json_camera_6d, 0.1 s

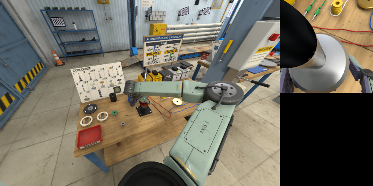R 37 53 704, 34 31 89, 74 50 -46, 78. Base. Head 17 41. Camera 623, 0 -76 -66
{"arm": {"position": [0.037, 0.053, 0.704], "rotation": [0.581, -0.812, 0.058, 0.738, 0.495, -0.457], "gripper": 0.078}, "base": [0.000, 0.000, 0.000], "head": [0.300, 0.714]}

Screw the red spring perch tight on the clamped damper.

{"arm": {"position": [0.036, 0.054, 0.704], "rotation": [0.690, -0.722, -0.044, 0.580, 0.588, -0.564], "gripper": 0.066}, "base": [0.000, 0.000, 0.000], "head": [0.297, 0.714]}
